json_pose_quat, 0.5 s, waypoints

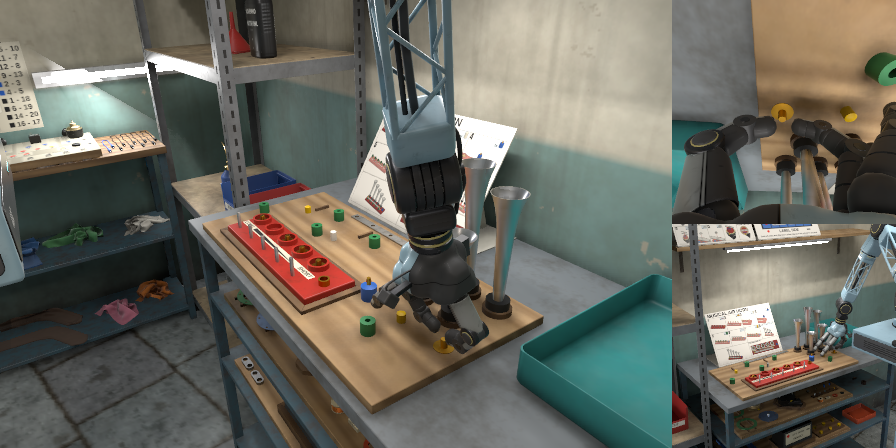R 670 -152 42, 21 1 -98, -2 100 1, 18, tips 0 -22 158, 30 124 157, 0 20 160, -30 124 157. Base. Camera 211 -593 523, 48 77 -42, 84 -54 -4
{"arm": {"position": [0.670, -0.152, 0.042], "rotation": [0.103, -0.010, 0.995, 0.005], "gripper": 0.018, "thumb": [0.000, -0.022, 0.158], "index": [0.030, 0.124, 0.157], "middle": [0.000, 0.020, 0.160], "ring": [-0.030, 0.124, 0.157]}, "base": [0.000, 0.000, 0.000]}

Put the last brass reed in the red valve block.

{"arm": {"position": [0.669, -0.153, 0.032], "rotation": [0.102, -0.005, 0.995, 0.005], "gripper": 0.001, "thumb": [0.000, -0.013, 0.158], "middle": [0.000, 0.010, 0.160], "ring": [-0.030, 0.124, 0.158]}}
